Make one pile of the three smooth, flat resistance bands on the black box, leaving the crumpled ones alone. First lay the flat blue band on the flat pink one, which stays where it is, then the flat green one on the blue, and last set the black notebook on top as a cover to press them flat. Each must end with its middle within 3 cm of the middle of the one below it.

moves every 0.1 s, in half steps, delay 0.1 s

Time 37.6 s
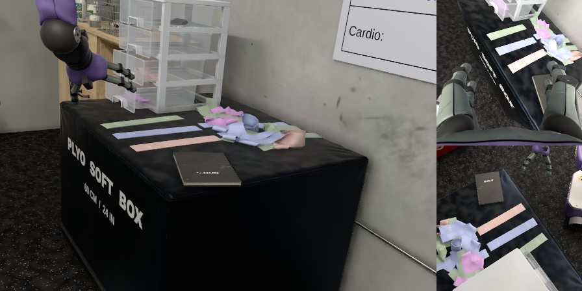C519 R435569530515559579595470504126t518426647i518574647m482574647r482426647e407451476

hold
R499504515499506503500t500506500i500494500m500494500r500506500
R499512539498516507500t500512500i500489500m500489500r500511500
R499520558499526509500t500511500i500489500m500489500r500511500
R502522565498530511500t500509499i500489499m500489499r500511499
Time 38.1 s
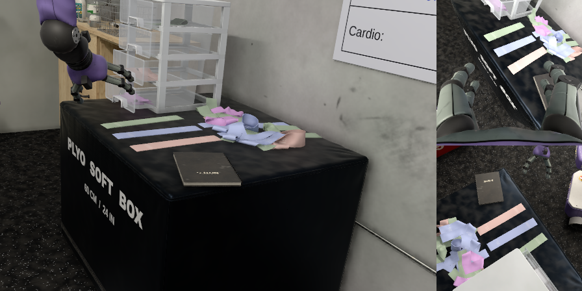C519 R435571536520560577596473496115t518435647i518565647m482565647r482435647e407452479

R501524570496532512500t500506500i500489500m500489500r500511500
R500524572496534512500t500505500i500489500m500489500r500511500
R500524572498534511500t500505500i500488500m500488500r500512500
R500524572498532511500t500507500i500489500m500489500r500511500
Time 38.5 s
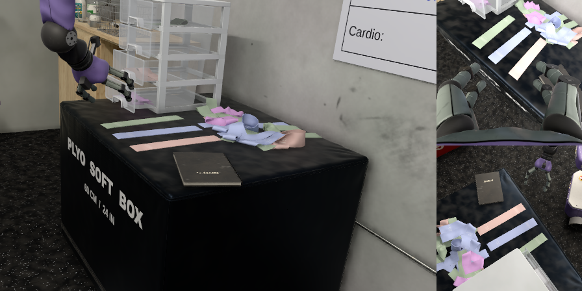C519 R436577551532565569595482473094t518443647i518553647m482553647r482447647e408454493

R499522564498528511500t500508500i500489500m500489500r500511500
R498518549497524510500t500508500i500488500m500488500r500512500e467506580
R499514540498522507500t500509500i500488500m500488500r500512500e437504605
R499512540498520507500t500509500i500488500m500488500r500512500e415508619
